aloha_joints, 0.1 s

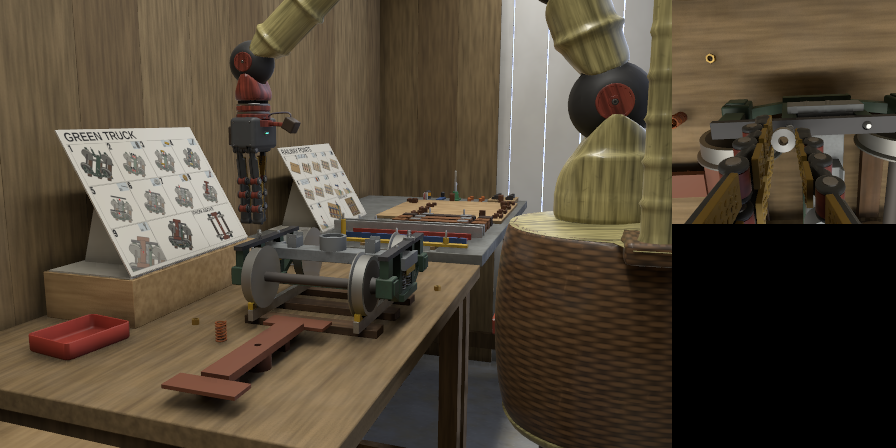R joints -4 21 28 82 0 49 4, 650 40 195, 0 0 -100, 0 -100 0, 19. Torso joints 259. Base. Camera 62 1103 364, 37 -92 -16, -93 -37 -1
[-0.063, 0.365, 0.489, 1.430, 0.006, 0.850, 0.062, 0.14, 0.259, 0.000, 0.000, 0.000]

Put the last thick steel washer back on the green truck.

[-0.056, 0.365, 0.493, 1.434, -0.004, 0.845, 0.061, 0.07, 0.259, 0.000, 0.000, 0.000]
